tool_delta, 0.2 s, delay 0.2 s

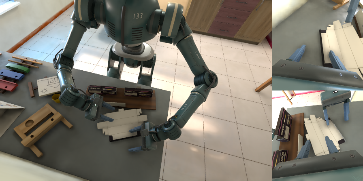R -88 604 280, 71 70 -1, -1 -1 -100, 51. L 17 662 173, -75 66 -3, 1 6 100, 80. Base. Camera 680, 5 82 58, 100 -6 0

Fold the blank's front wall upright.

R498495502503500497497 L498501502500499500500 B500500500
